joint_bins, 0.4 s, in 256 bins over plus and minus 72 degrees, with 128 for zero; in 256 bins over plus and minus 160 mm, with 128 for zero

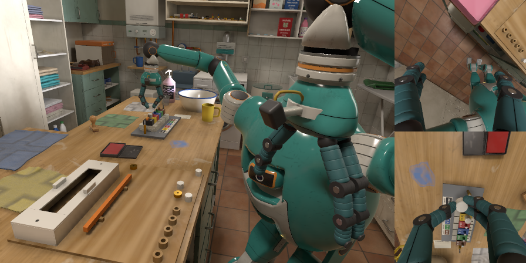R joints 110 136 -78 100 109 -99 19, 282 -604 162, 3 -1 -100, 88 -47 3, 11, tips 0 -14 145, 12 13 146, -12 15 146. L joints 147 94 -77 109 -53 115 -34, 369 295 293, 0 0 -100, 0 -100 0, 126, tips 0 75 145, 12 -74 147, -12 -74 147. Torso joints 392. Base. Camera 626 487 485, -44 -82 -36, -89 46 5

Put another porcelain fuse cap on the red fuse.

126 127 117 94 124 131 106 0 128 128 128 128 128 128 128 128 128 128 128 128 128 128 128 128 255 128 128 128 128 128 128 128 128 128 127 128 128 128
